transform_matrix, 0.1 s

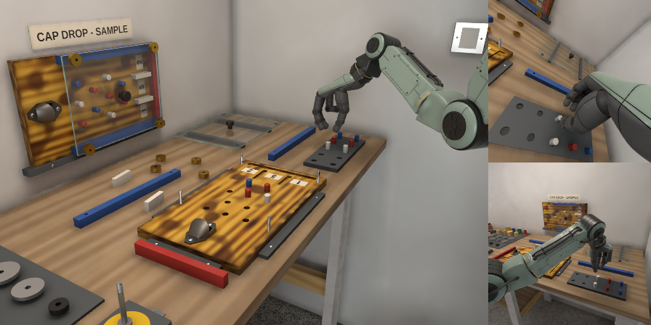R 641 67 89, 0 1 -100, 88 48 0, 23, tips 19 35 149, 31 77 150, 8 77 150, -14 48 80. Base. Camera -375 684 455, 87 -30 -39, -32 -95 0
matrix: -0.477 0.879 -0.003 0.641 0.879 0.477 0.012 0.067 0.012 0.003 -1.000 0.089; gripper: 0.023; thumb: 0.019 0.035 0.149; index: 0.031 0.077 0.150; middle: 0.008 0.077 0.150; ring: -0.014 0.048 0.080
base: 0.000 0.000 0.000

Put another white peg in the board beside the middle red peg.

matrix: -0.475 0.880 0.004 0.647 0.880 0.475 0.004 0.060 0.002 0.005 -1.000 0.079; thumb: 0.019 0.035 0.148; index: 0.031 0.078 0.150; ring: -0.014 0.049 0.079
base: 0.000 0.000 0.001
